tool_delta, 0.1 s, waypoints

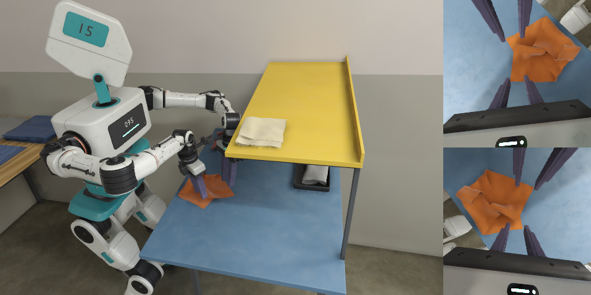R -148 777 953, 12 99 8, 57 0 -82, 38. L -42 776 1014, -13 99 -8, -53 0 85, 38. Base. Camera 841, -4 52 85, 100 9 0

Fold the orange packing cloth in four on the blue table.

R496497508502498490500 L498502508500498507500 B500500500
